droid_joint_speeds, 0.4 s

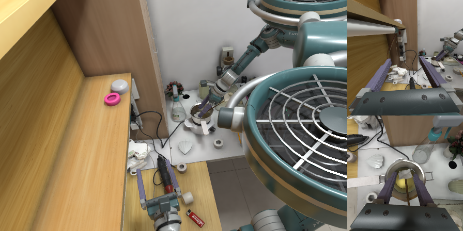R joints 79 51 -119 91 42 -30 -117, 446 -237 116, 54 12 -83, 21 -98 0, 47. L joints 30 25 11 55 105 -78 91, 480 208 291, 56 -83 0, -83 -56 0, 80. Torso joints 617. Camera 250 494 852, 30 -64 -70, -94 -31 -12

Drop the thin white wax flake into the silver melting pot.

[0.19, 0.18, -0.02, 0.30, 0.08, -0.15, -0.06, 0.41, 0.00, 0.00, 0.00, 0.00, 0.00, 0.00, 0.00, 0.00, 0.000]
